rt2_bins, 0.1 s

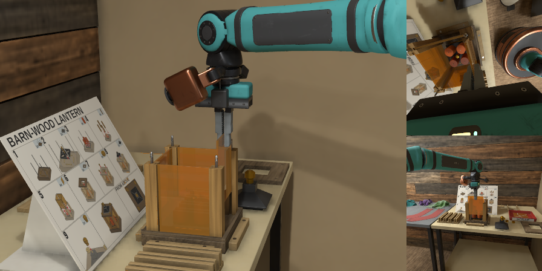R 606 -233 214, 0 0 -100, -99 -16 0, 4. Camera 160 847 518, 40 -88 -24, -91 -41 -2

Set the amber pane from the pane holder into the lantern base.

0 128 128 122 128 128 128 254
